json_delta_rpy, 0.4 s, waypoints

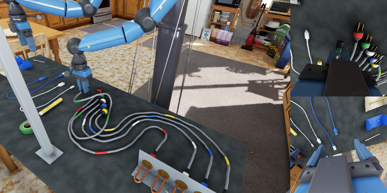R 545 -437 194, 0 0 -100, 0 -100 0, 94. L 459 -122 40, 0 0 -100, -22 97 0, 18. Camera 831 542 553, -64 -47 -60, -63 77 7

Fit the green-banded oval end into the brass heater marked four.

{"right": {"position": {"x": -0.6, "y": 0.4, "z": 0.7}}, "left": {"position": {"x": -0.7, "y": 40.4, "z": 85.4}, "rotation": {"roll": 0.0, "pitch": -0.1, "yaw": 20.0}, "grip": 0.00}}
